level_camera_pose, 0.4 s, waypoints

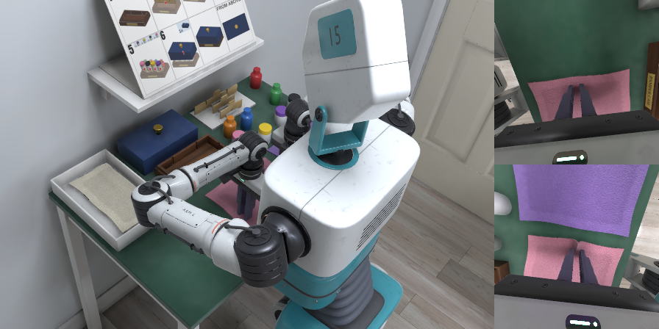R 213 1178 1133, 0 100 0, 72 -1 -69, 14. L 84 1178 996, 0 100 0, -72 0 69, 15. Base. Camera 1194, 5 70 71, 100 -8 0
R553794533500600500572499431014 L521794499500600500428500569015 B500500500

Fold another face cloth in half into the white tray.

R553795533501600500572499431008 L521795499500600500428500570009
